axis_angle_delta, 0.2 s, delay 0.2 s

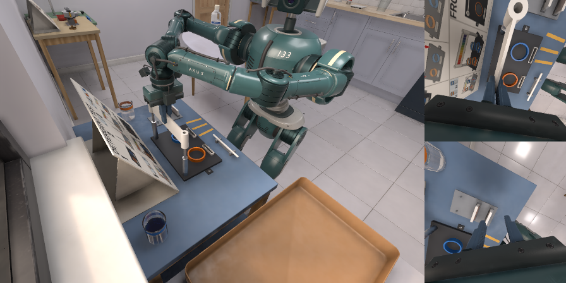R 337 -326 110, 0 0 -100, -84 -54 0, 40. L 529 -74 181, 1 0 -100, -100 9 -1, 5. Base. Camera 818 429 599, -53 -52 -67, -74 67 7

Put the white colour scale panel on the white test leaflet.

right position: 0.0 0.0 0.0
left position: 0.0 0.0 -0.7; gripper: 0.0
base: 0.0 0.0 0.0
